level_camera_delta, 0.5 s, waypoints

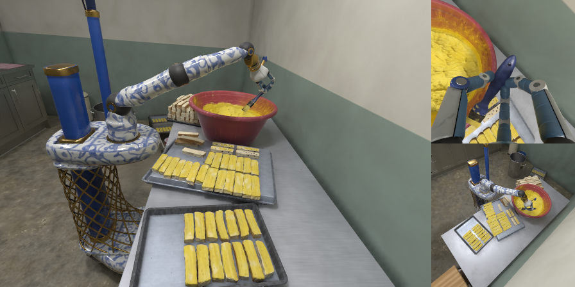R 294 254 1134, 60 72 36, 42 10 -90, 16, tips 0 -26 147, 7 8 142, -7 9 142. Base. Camera 1489, 3 47 88, 100 -7 0

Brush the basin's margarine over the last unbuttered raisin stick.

R515574399499538499485t500536478i500479493m500478493 B500500500
